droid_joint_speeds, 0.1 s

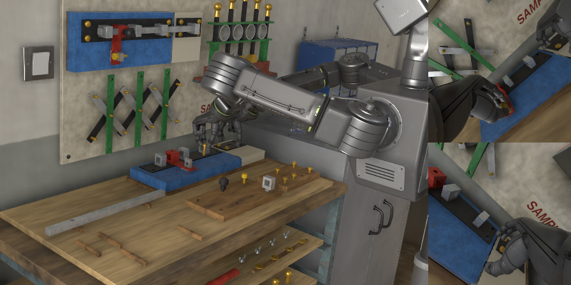R joints 99 27 -117 81 62 -49 71, 660 -128 100, 3 -1 -100, 100 0 3, 54, tips 13 5 104, 20 71 105, 5 72 105, -8 34 55, -18 33 50. L joints 106 23 -117 93 63 -58 83, 608 58 140, 3 0 -100, -100 1 -3, 9, tips 13 -27 104, 20 -48 106, 5 -49 105, -8 -36 47, -19 -35 43. Torso joints 702. Base. Camera -391 1265 636, 60 -74 -30, -76 -64 9

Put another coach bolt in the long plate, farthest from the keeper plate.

[0.07, 0.07, 0.07, 0.86, -0.28, -0.51, 0.66, 0.35, 0.000, 0.000, 0.000, 0.000, 0.000, 0.000, 0.000, 0.000, 0.000, 0.000, 0.000, 0.000, 0.000, 0.000, 0.000, -0.15, 0.22, 0.05, -0.61, 0.30, 0.34, -0.84, 1.00, 0.000, 0.000, 0.000, 0.000, 0.000, 0.000, 0.000, 0.000, 0.000, 0.000, 0.000, 0.000, 0.000, 0.000, 0.000, 0.002, 0.000, 0.000, 0.00]
